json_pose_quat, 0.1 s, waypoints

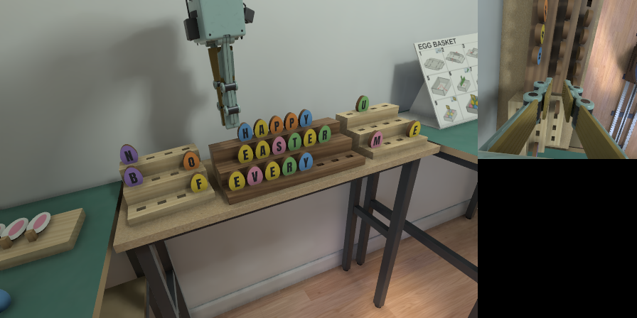R 902 96 985, -1 -1 -100, -100 -3 1, 21. Base. Camera 370 234 1144, 86 -24 -44, -32 -94 -11
{"arm": {"position": [0.902, 0.096, 0.985], "rotation": [0.006, 0.719, -0.695, 0.001], "gripper": 0.021}, "base": [0.000, 0.000, 0.000]}

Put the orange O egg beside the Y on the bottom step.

{"arm": {"position": [0.932, 0.184, 0.990], "rotation": [-0.002, 0.706, -0.709, 0.001]}}
